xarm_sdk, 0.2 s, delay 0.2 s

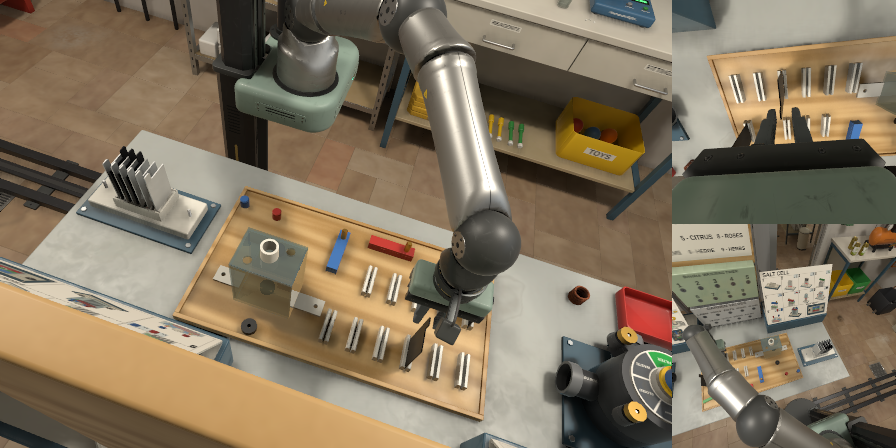R 436 -562 130, 0 0 -100, -100 0 0, 22. Base. Camera 296 -895 757, -7 59 -81, 95 28 13
arm.set_servo_cartesian([436.4, -561.8, 129.7, 179.8, -0.1, -89.9])
arm.set_gripper_position(168)
base.move(0.0, 0.0, 0.0)

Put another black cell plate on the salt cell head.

arm.set_servo_cartesian([436.4, -561.7, 119.1, 179.9, -0.1, -89.9])
